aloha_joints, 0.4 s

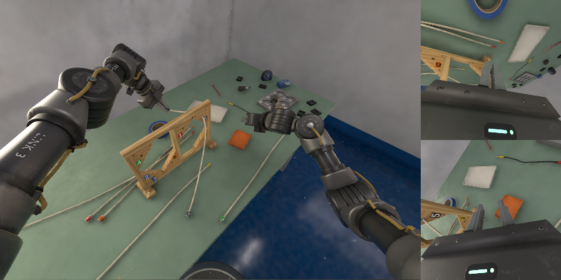R joints 37 20 -24 88 -48 -47 -101, 698 -162 181, 70 34 -63, 18 -93 -31, 32. L joints 87 5 -124 17 -52 51 5, 748 196 199, 13 -41 -90, 86 -40 31, 5. Torso joints 853. Base. Head 0 50. Camera 127 -1 725, 64 0 -77, 0 -100 0
[1.517, 0.082, -2.169, 0.291, -0.912, 0.887, 0.085, 0.04, 0.642, 0.350, -0.423, 1.543, -0.842, -0.829, -1.770, 0.29, 0.853, 0.000, 0.000, 0.000, -0.001, 0.871]

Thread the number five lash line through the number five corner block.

[1.511, 0.265, -1.877, 0.428, -1.183, 0.530, 0.032, 0.00, 0.619, 0.389, -0.533, 1.491, -0.481, -1.005, -1.859, 0.29, 0.853, 0.000, 0.000, 0.000, -0.004, 0.872]
